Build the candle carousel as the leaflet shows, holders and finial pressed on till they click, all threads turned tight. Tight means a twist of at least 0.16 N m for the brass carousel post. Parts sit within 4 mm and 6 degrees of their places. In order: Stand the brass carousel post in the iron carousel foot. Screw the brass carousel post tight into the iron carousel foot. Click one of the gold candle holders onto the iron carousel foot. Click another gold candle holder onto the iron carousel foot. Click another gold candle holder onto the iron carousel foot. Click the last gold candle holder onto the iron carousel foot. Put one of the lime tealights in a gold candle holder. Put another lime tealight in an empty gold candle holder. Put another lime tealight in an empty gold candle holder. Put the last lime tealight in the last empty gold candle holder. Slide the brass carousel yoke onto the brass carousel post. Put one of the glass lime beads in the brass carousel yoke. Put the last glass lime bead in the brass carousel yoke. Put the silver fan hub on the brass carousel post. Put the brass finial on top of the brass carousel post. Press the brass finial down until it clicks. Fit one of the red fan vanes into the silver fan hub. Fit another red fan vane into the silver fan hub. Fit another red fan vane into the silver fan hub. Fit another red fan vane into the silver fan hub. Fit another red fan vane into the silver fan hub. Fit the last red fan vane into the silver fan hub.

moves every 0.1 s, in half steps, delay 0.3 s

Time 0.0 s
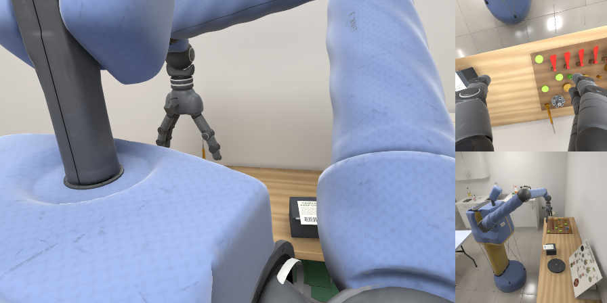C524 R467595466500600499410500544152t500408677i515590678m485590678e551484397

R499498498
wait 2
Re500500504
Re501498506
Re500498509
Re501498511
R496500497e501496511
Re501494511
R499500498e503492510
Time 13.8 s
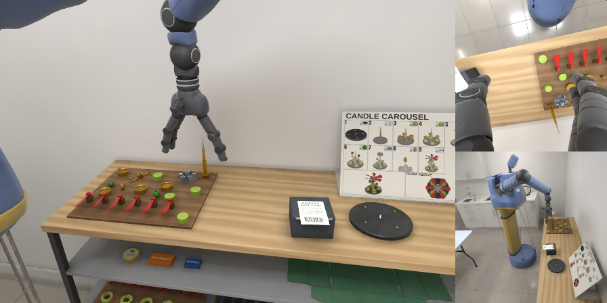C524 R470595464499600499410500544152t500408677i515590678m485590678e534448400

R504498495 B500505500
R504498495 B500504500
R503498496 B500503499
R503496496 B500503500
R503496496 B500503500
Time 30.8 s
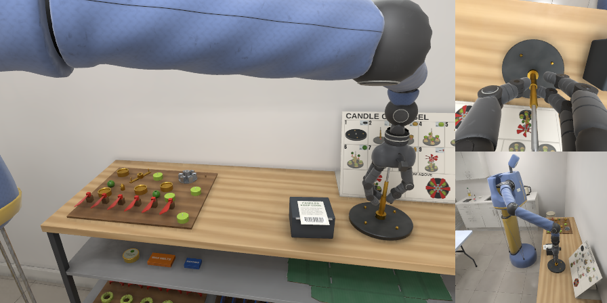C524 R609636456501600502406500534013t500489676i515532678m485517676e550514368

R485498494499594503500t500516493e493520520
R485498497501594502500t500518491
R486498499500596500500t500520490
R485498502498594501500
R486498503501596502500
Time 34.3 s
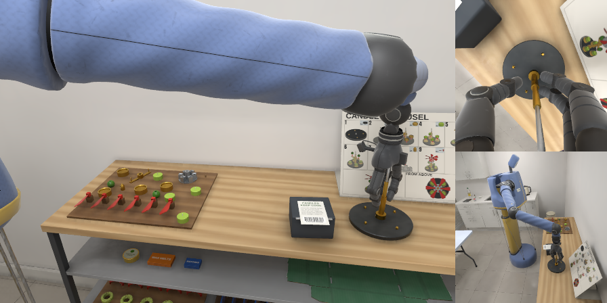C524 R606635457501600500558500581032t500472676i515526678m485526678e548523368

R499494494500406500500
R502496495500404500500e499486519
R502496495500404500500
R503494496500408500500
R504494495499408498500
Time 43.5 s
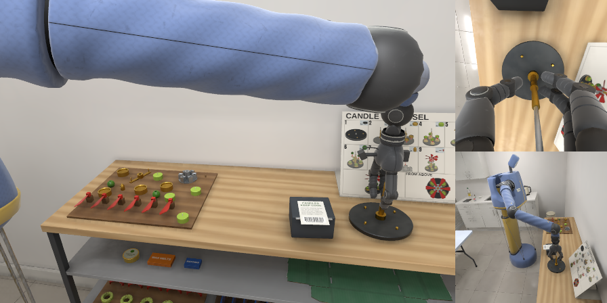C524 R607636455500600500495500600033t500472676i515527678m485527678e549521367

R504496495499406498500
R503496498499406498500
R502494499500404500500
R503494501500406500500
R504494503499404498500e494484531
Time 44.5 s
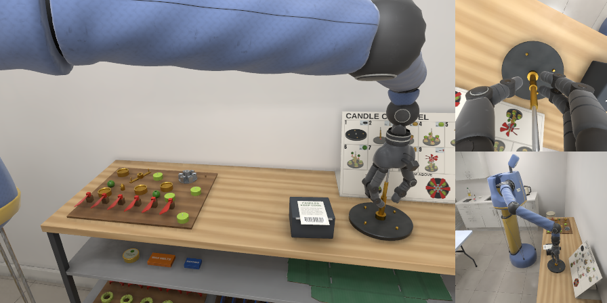C524 R610636456500600500405500469032t500472676i515526678m485527678e549511372

R497494506499402498500e493484536
R495494507500400500500
R493494508500396500500
R491496505499394498500
R491496505499394498500
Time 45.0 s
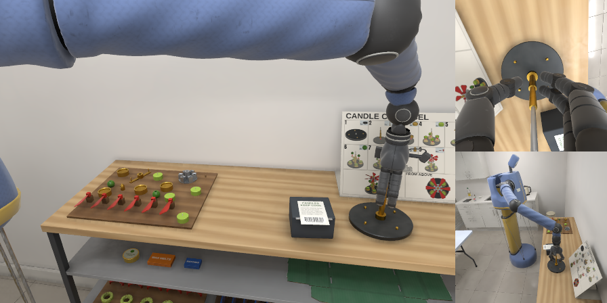C524 R611636458500600500470500405032t500472676i515526678m485527678e549505377

R490494503500394500500
R489494501500394500500
R488496500499392498500
R491494500500406500500
R493494499500448500500
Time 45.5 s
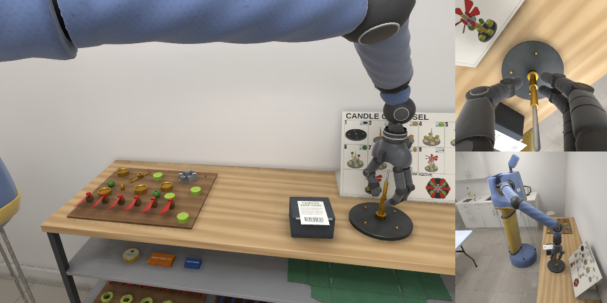C524 R609636459500600500566500425032t500472676i515526678m485527678e548497380

hold
hold
hold
hold
Rt500502500m500496500
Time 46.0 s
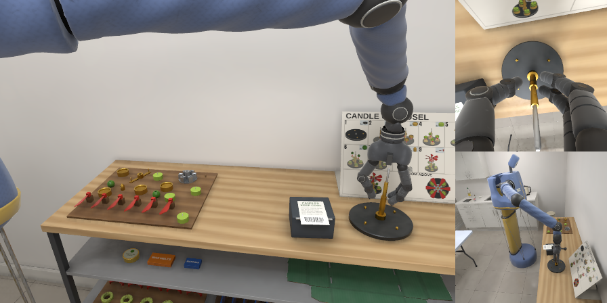C524 R608636459500600500592500460032t500472676i515526678m485527678e548494382

Rt500517499m500481494
Rm500480493
Rt500516498m500481493
Rt500508499m500480491
Rt500512498m500480491
Rt500517496
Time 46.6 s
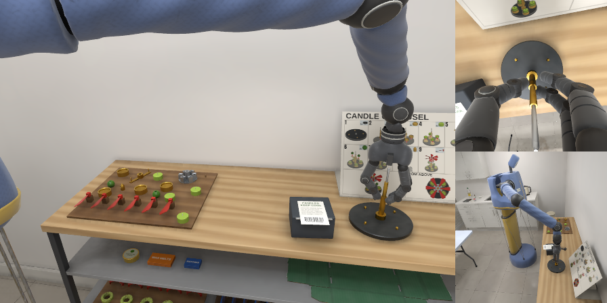C524 R608636459500600500592500460013t500486676i515526678m485516675e548494381

Rt500521493
Rt500523490
Rt500523487
R499498498t500522485
hold
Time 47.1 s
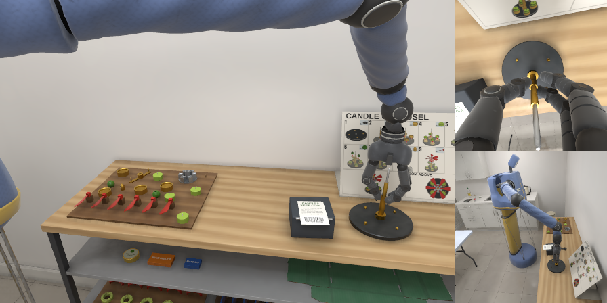C524 R608636459500600500592500460009t500491677i515526678m485519676e548494381

R501496497500508500500
R503496498500546500500
R507496496502586499500e498530505
R508494493502604499500e501538502
R507496492500610500500e497546502
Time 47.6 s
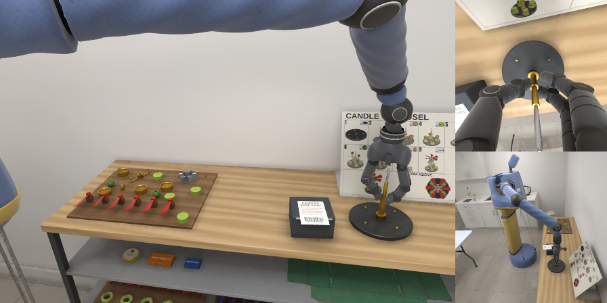C524 R608636459500600500585500447009t500491675i515526678m485519676e548495381

R505496488500610500500e497540502
R504496486502606499500
R501496486502604499500
R500496484500604500500
R497496483501606502500
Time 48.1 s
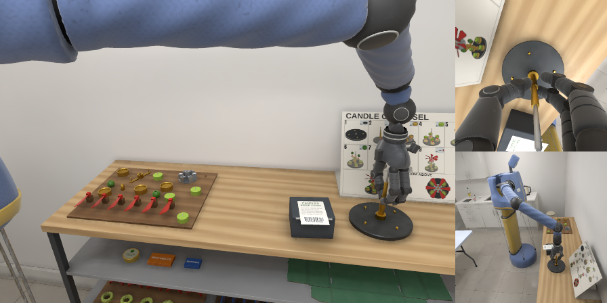C524 R610636459500600500501500400009t500491675i515526678m485518676e549502378

R495496482500602500500
R492496482500602500500
R490496483500600500500
R489496483500600500500
R487496484501600502500e499524503
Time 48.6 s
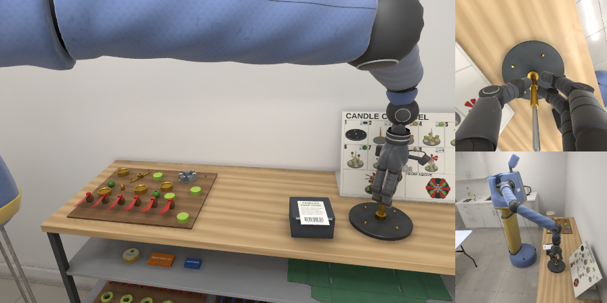C524 R610636456500600500418500442010t500490675i515526678m485518675e549509373

R484496488501600502500
R484496488498596501500
R483496491498598501500
R482498492501596502500
R483496494501594502500
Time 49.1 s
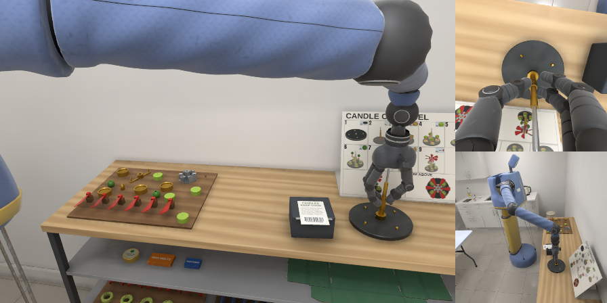C524 R609636455500600500405500532010t500490675i515526678m485518675e550514368

R482496496498596501500
R481496499498596501500e493520520
R483496503501598502500
R486496503501598502500
R487496505499598503500
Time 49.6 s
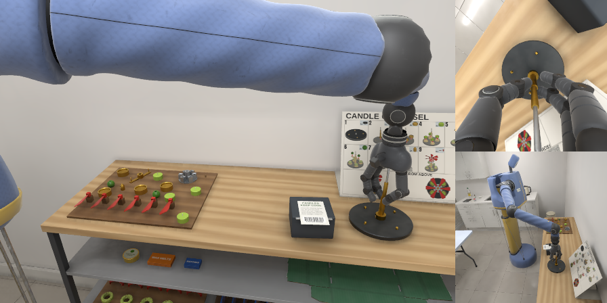C524 R607636455501600500467500594009t500491675i515526678m485519676e549519366

R488498507499600503500
R490496508500600500500
R493496508500600500500
R495496507501600502500e490516531
R498496508501600502500e489514534
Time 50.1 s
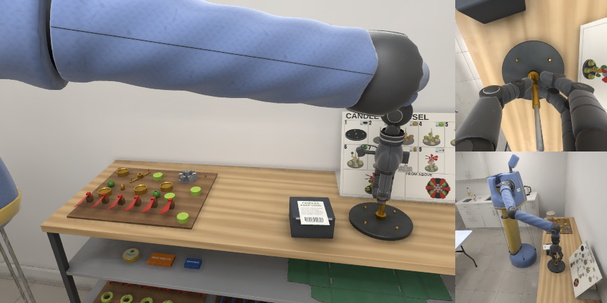C524 R606636457501600500556500583009t500492675i515526678m485520676e548524368

R501496506500600500500
R503496505500602500500
R504496503501588502500
R500496500501548502500
hold
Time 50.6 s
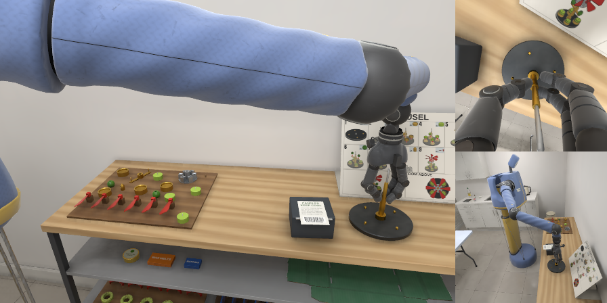C524 R607636459500600500600500501009t500492675i515526678m485519676e546528371

hold
Rt500501500m500480493
R496496497502492499500m500491497
R494498497500458500500t500500499m500501500
R490498494500420500500t500501499i500502500m500503500
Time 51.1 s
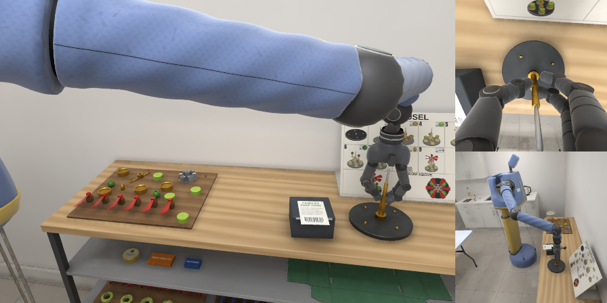C524 R607636459500600500598500480009t500491675i515526678m485519676e546529372

R489498492500402500500t500499499i500504500m500504500e502486503
R492496490500400500500t500497500i500505500m500504500
R494494494500402500500t500485500i500506500m500508501
R495496491500402500500t500485501i500502500m500507502
R497494490500402500500i500499500m500504502
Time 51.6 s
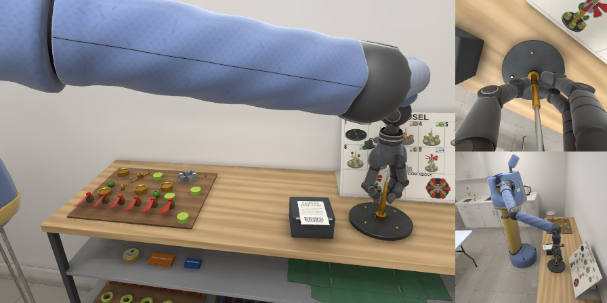C524 R606636458500600500588500547016t500488675i515529678m485523676e547526370

R497494490500402500500t500495501i500495500m500499501
R500496491500400500500i500495500m500497500e499484510
R501496493499402498500e500480512
R502494495499402498500m500499500
R502496495500402500500
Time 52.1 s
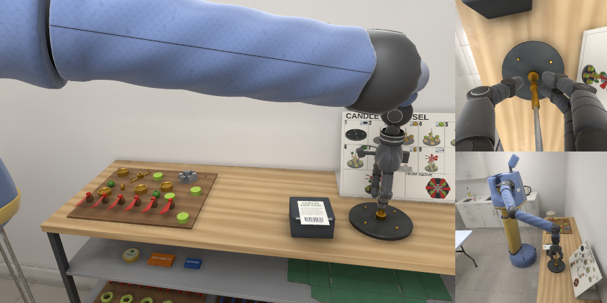C524 R606637456500600500513500599033t500473676i515528678m485528678e549522368

R503494496500404500500
R503496496500406500500
R503494498500404500500
R503496498499406498500
R503496501499406498500
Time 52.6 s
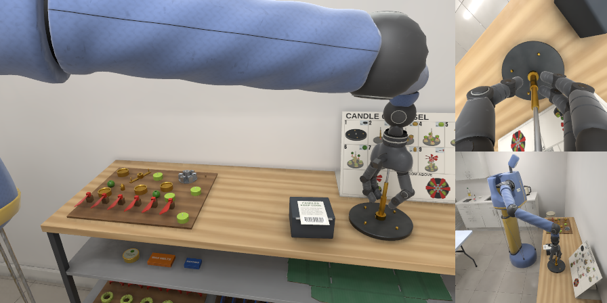C524 R608636455500600500429500570032t500473676i515527678m485527678e549517368

R504494503499404498500e494484531
R503494501500402500500
R502494503500400500500
R502496503499402498500
R500496504501404497500
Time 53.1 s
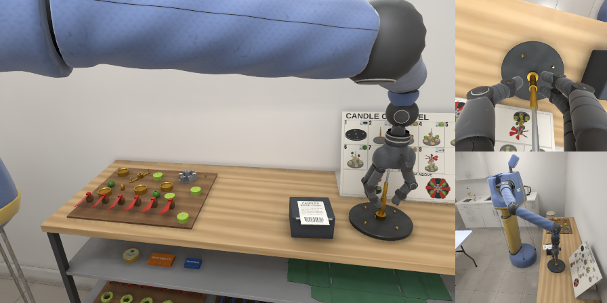C524 R610636455500600500401500486032t500473676i515527678m485527678e549511372

R498494505502402499500
R497494506500400500500e491484537
R495496507499400498500
R495494507499398498500
R491496505500394500500
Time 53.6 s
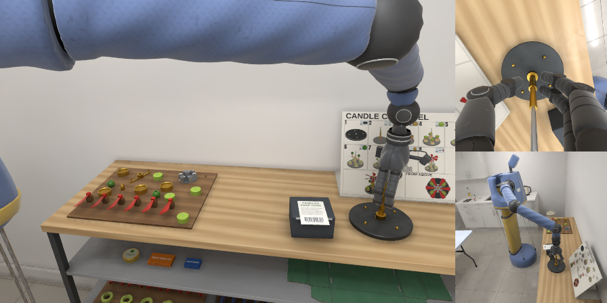C524 R611636457500600500455500411032t500473676i515527678m485527678e549506376

R490496506500392500500
R490496503499390498500
R489494501499394498500
R488494500500394500500
R491494500500410500500
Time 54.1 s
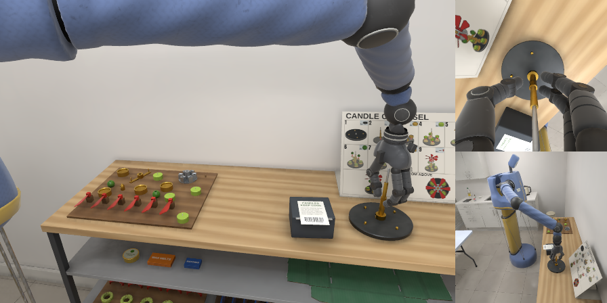C524 R609636459500600500551500414032t500472676i515527678m485527678e548499380

R493496499500450500500
R495496498
hold
hold
Rt500517499m500488500
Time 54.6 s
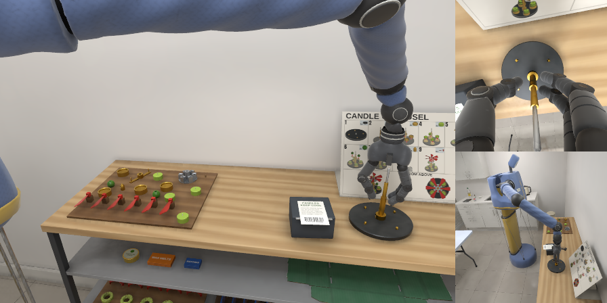C524 R608636459500600500592500461032t500472676i515527678m485527678e547494382

Rt500518498m500481494
Rt500516498m500480493
Rm500480491
Rt500510498m500480491
Rt500514496
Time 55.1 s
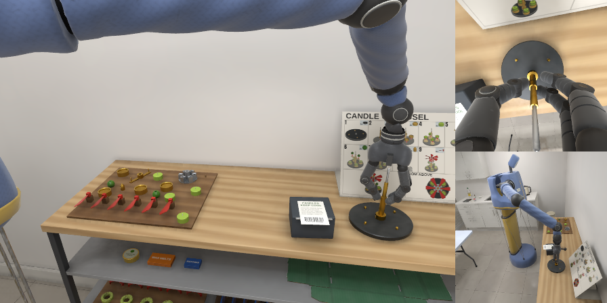C524 R608636459500600500592500460013t500487676i515527678m485517676e548494382

Rt500518494
Rt500520492
Rt500521490
Rt500521488
hold
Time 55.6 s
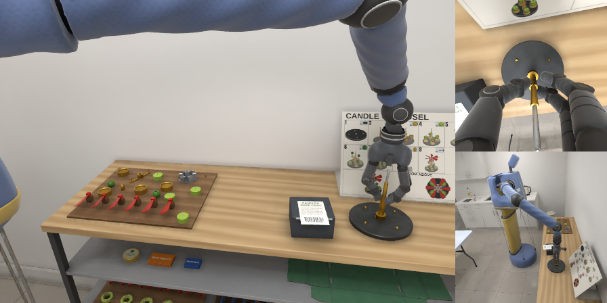C524 R608636459500600500592500460010t500490677i515527678m485518677e548494382

hold
R505496497502546499500
R509496495502592499500
R510496492500606500500
R509496491500608500500
R508496489500610500500e496534505
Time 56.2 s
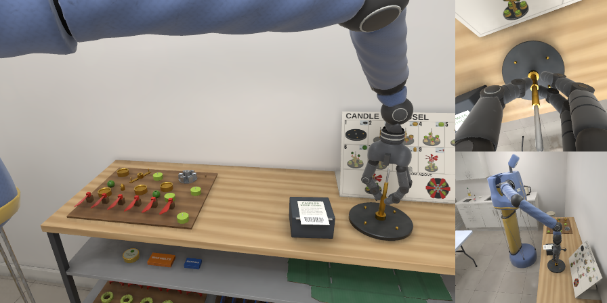C524 R608636459500600500573500432009t500491676i515527678m485519677e548497380

R506496485500610500500
R503496485500608500500
R499496482500606500500
R498496480500604500500
R497496481500602500500
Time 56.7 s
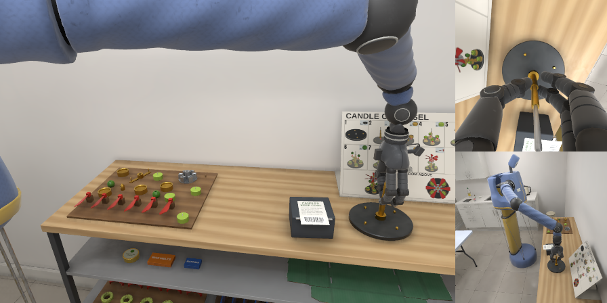C524 R610636458500600500481500402009t500491676i515527678m485519676e549504377

R492496482500602500500
R490496483498602501500
R489498483498600501500
R487498484500600500500e497524499
R485496485501598502500
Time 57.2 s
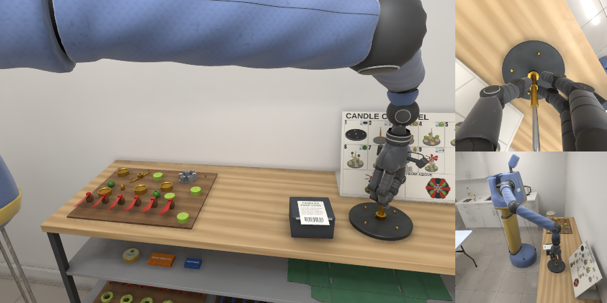C524 R610636456500600501408500460010t500490676i515527678m485519676e549510372

R484498488499598503500
R483498491498596501500
R482498492500596500500
R481498495501596502500
R482498496499596503500
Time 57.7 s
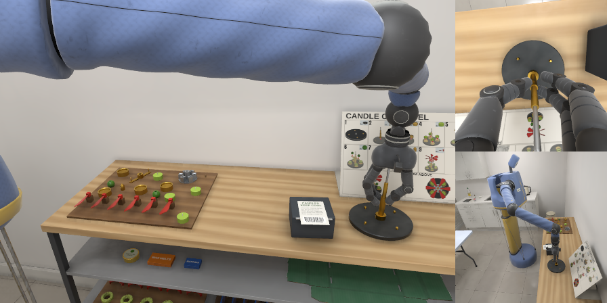C524 R609636455501600500413500550010t500491676i515527678m485519676e550515368

R484496500499596503500e491522521
R483498503501596502500e494518517
R484496504500598500500
R487496505498600501500
R490498506501600502500
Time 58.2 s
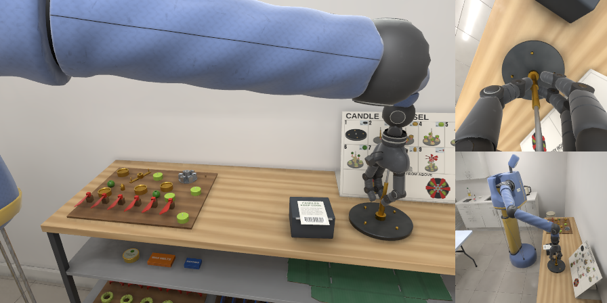C524 R607636455500600501487499599009t500492675i515527678m485520676e549520366

R491496509501600502500
R493496508501598502500
R496498509500598500500
R499498507500598500500
R501496506501602502500e489514534
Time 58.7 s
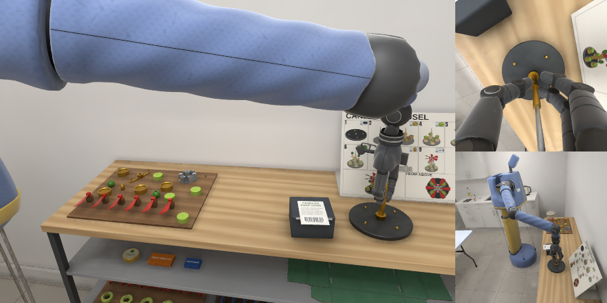C524 R606636457500600500573500568009t500492675i515527678m485520677e548525368

R505496504501602502500
R504498503500584500500
R502498499499542498500
hold
hold
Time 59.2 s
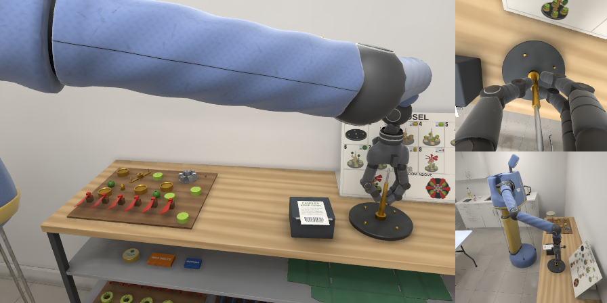C524 R607637459500600500599500485009t500492675i515527678m485520676e546529372

Rt500500499m500482493
Rt500500499m500493498
Rt500501500i500501500m500501500
Rt500501499i500502500m500504500
Rt500499499i500504500m500505500
Rt500498499i500505500m500504500
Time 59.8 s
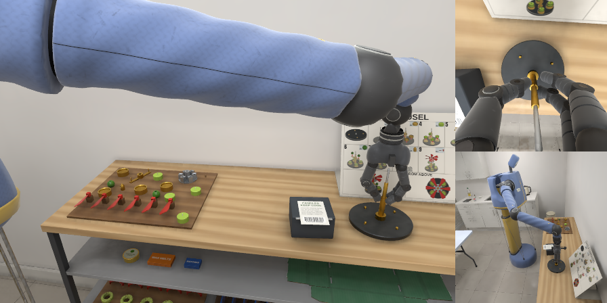C524 R608637459500600500598500480012t500489676i515527678m485519676e546529373

R496496497t500485500i500505500m500507501
Rt500482501i500502500m500505501
Rt500487501i500498500m500501501
Rt500496501i500495500m500498501
Ri500494501
